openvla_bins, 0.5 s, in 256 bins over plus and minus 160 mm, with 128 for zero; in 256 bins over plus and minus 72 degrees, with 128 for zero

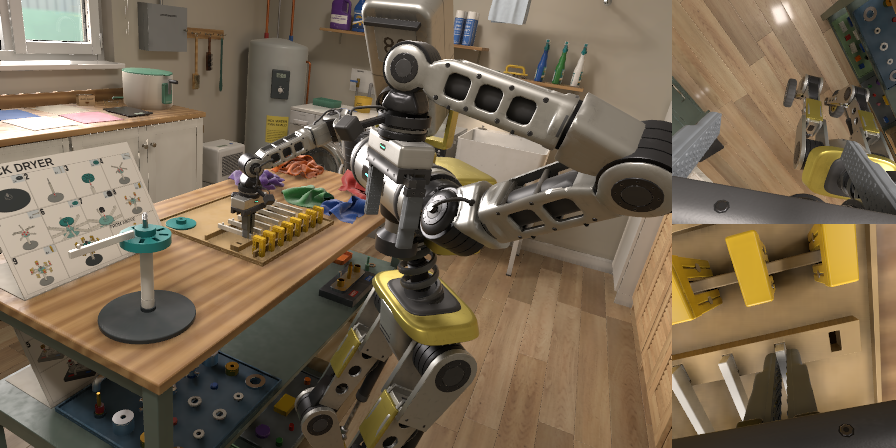R -263 27 1449, -12 92 37, -46 28 -84, 7. L 72 -3 684, -11 92 37, -29 -39 88, 110. Base. Camera 631, 11 -92 -37

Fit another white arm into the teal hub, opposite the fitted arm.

129 93 101 127 138 132 0 128 128 128 128 128 128 255 128 128 128
